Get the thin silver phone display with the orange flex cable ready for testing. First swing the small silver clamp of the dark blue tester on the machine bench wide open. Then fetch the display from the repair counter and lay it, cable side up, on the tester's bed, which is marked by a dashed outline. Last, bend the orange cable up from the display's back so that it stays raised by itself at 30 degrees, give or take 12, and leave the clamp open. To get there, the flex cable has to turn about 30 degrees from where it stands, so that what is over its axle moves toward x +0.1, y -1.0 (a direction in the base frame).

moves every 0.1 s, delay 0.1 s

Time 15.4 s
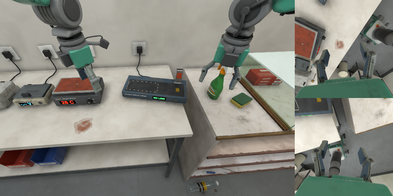C546 R560575336502600503590500457082e607478277 L453576337502600502570500429082e432467274 E500545

hold
E491499
E467494
E435489
E408484
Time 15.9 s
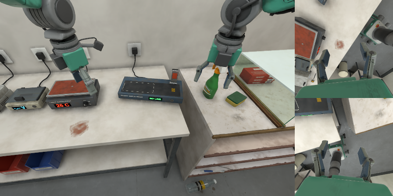C545 R553575340501600503593500463082e603478284 L446576334502600502575500433082e429467269 E496545

E398482
E410484
E440490
hold
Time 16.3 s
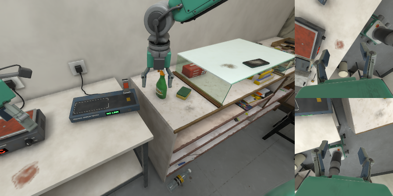C541 R506576351500600503600500501082e574480318 L410578304501600502594500467082e419468238 E474541

hold
hold
hold
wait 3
B500496500
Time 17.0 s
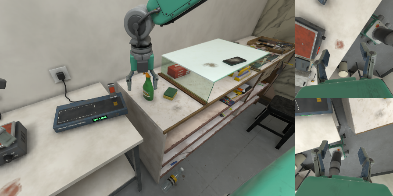C540 R498577351500600503600500508082e567480323 L405578298501600502596500474082e418469232 E470540

B500491501
B499484501
B499477501
B498470501
